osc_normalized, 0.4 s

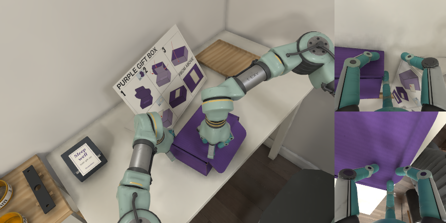R 471 14 95, 2 1 -100, -100 1 -2, 39, tips 0 -37 144, 19 11 141, -20 11 141. L 611 117 56, 16 -24 -96, 64 76 -8, 56, tips 0 36 146, 32 -18 146, -23 -28 145. Base. Camera 210 345 798, 54 -36 -76, -67 -73 -13

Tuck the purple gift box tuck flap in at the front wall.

[0.000, 0.000, 0.001, 0.003, 0.006, 0.005, -0.31, 0.000, -0.143, 0.018, 0.104, 0.061, 0.013, -0.152, 0.086, 0.015, -0.003, -0.001, 0.002, 0.000, 0.000, 0.000, 0.20, 0.000, 0.000, 0.000, 0.000, 0.000, 0.000, -0.037, 0.051, 0.001, 0.000, 0.000, 0.000]
